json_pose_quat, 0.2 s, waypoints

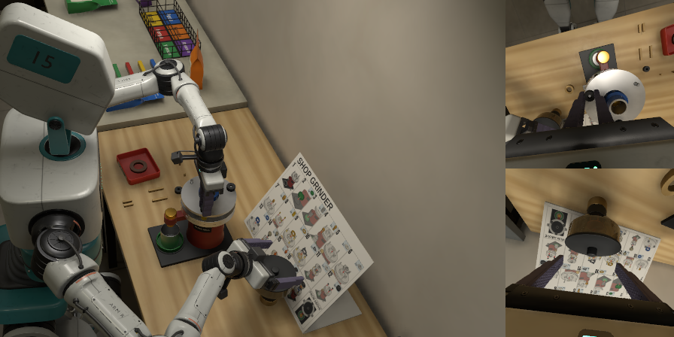R 603 -155 157, 78 33 -53, -39 92 0, 128. L 418 18 207, 0 0 -100, -9 100 0, 23. Base. Camera 171 -1042 1434, 23 68 -70, 97 -21 12
{"right": {"position": [0.603, -0.155, 0.157], "rotation": [0.474, -0.176, 0.857, 0.098], "gripper": 0.128}, "left": {"position": [0.418, 0.018, 0.207], "rotation": [0.001, -0.045, 0.999, 0.001], "gripper": 0.023}, "base": [0.000, 0.000, 0.000]}

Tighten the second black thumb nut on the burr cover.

{"right": {"position": [0.603, -0.154, 0.157]}, "left": {"position": [0.418, 0.017, 0.207], "rotation": [-0.002, 0.206, 0.978, -0.002], "gripper": 0.000}}
